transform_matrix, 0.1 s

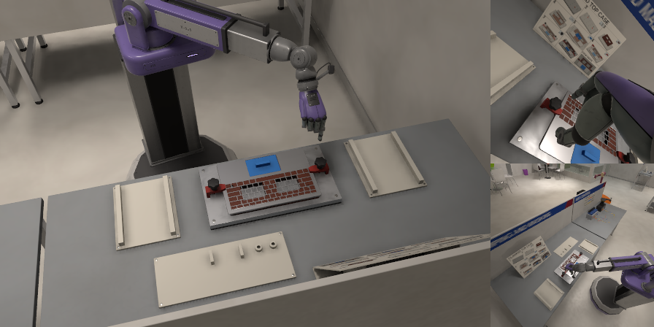R 648 369 183, 0 0 -100, 99 -13 0, 36, tips 15 10 122, 15 85 123, 6 36 86, -9 31 78, -18 32 70. Base. Camera 1583 -179 1283, -62 20 -76, 36 93 -4
matrix: 0.129 0.992 0.001 0.648 0.992 -0.129 0.004 0.369 0.004 0.001 -1.000 0.183; gripper: 0.036; thumb: 0.015 0.010 0.122; index: 0.015 0.085 0.123; middle: 0.006 0.036 0.086; ring: -0.009 0.031 0.078; little: -0.018 0.032 0.070
base: 0.000 0.000 0.000

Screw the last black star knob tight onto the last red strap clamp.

matrix: 0.128 0.992 -0.003 0.642 0.992 -0.128 0.002 0.369 0.002 -0.003 -1.000 0.189; thumb: 0.014 0.010 0.122; index: 0.016 0.085 0.123; middle: 0.007 0.036 0.086; ring: -0.009 0.031 0.077
